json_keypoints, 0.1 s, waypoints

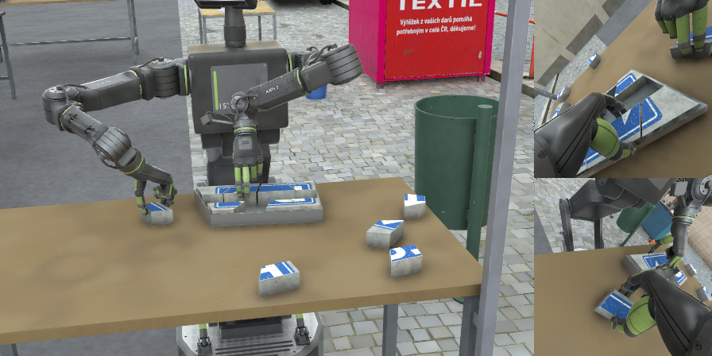R 399 -259 40, -1 -2 -100, -54 84 -1, 40, tips 15 18 124, 24 74 126, 7 74 125, -10 40 60, -21 39 54. L 338 -26 48, -3 2 -100, -100 8 3, 52, tips 15 -13 125, 24 -80 125, 6 -80 125, -10 -42 56, -22 -42 50. Base. Camera 1963 -162 705, -93 11 -36, 14 99 -3
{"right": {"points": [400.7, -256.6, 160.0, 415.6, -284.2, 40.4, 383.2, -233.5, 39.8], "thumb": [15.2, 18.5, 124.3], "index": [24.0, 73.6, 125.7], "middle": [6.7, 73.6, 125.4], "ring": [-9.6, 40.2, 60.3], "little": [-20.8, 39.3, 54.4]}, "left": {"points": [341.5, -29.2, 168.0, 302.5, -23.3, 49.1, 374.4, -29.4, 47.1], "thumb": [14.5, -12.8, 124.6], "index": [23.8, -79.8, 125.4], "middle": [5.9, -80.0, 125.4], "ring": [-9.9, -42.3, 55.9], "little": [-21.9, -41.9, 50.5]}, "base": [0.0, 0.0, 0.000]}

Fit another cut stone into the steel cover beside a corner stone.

{"right": {"points": [400.5, -256.6, 160.7, 411.6, -278.3, 41.0, 386.9, -239.6, 40.5], "thumb": [17.6, 47.4, 116.3], "index": [22.4, 58.0, 122.4], "middle": [6.0, 58.9, 121.1], "ring": [-9.7, 40.2, 58.5], "little": [-20.3, 39.2, 54.4]}, "left": {"points": [341.3, -29.0, 167.9, 309.6, -23.7, 48.7, 367.4, -28.7, 47.3], "thumb": [15.0, -21.3, 123.6], "index": [23.3, -75.3, 124.9], "middle": [5.9, -75.5, 124.4], "ring": [-10.0, -42.4, 55.8], "little": [-21.2, -41.0, 50.9]}, "base": [0.0, 0.2, 0.000]}
